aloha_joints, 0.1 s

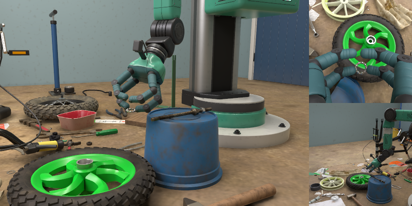R joints 71 80 101 -10 -45 82, 284 -550 196, 34 -60 -72, -81 -57 10, 5, tips 18 -13 128, 18 8 127, -18 18 131, -18 -17 130. Torso joints 361. Camera 907 -791 330, -88 44 -18, 45 90 0
[1.235, 1.400, 1.757, -0.173, -0.777, 1.426, 0.04, 0.018, -0.013, 0.128, 0.018, 0.008, 0.127, -0.018, 0.018, 0.131, -0.018, -0.017, 0.130, 0.361]

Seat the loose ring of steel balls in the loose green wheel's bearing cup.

[1.224, 1.459, 1.547, -0.094, -0.617, 1.487, 0.04, 0.018, -0.012, 0.128, 0.018, 0.008, 0.127, -0.018, 0.009, 0.126, -0.018, -0.008, 0.126, 0.361]
